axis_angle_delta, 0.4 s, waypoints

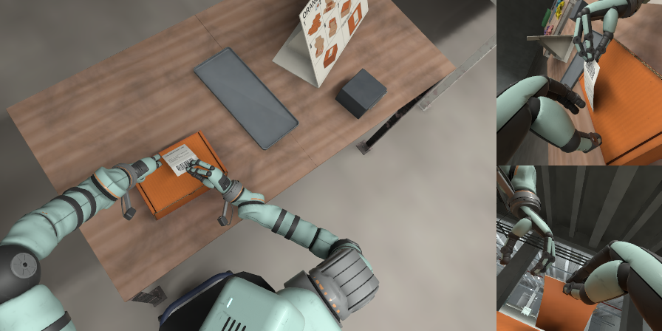R 467 -145 151, 82 53 -23, 31 -6 95, 0, tips 16 33 104, 17 41 105, 3 43 105. L 515 -43 163, 24 -4 -97, -16 98 -9, 40, tips 13 -13 104, 17 -66 106, 3 -66 105. Base. Camera 144 21 1179, 23 -28 -93, -55 -83 12

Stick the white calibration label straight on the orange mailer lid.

right position: -1.4 -0.2 -3.3; rotation: -0.07 0.99 0.14 6.4; gripper: 0.0; thumb: 0.3 1.0 -0.3; index: 0.0 -1.1 -0.6; middle: 0.0 -0.1 0.0
left position: 2.5 -6.8 -2.4; gripper: 4.0; thumb: 0.0 0.0 0.0; index: 0.0 0.0 0.0; middle: 0.0 0.0 0.0
base: 0.0 0.0 0.0
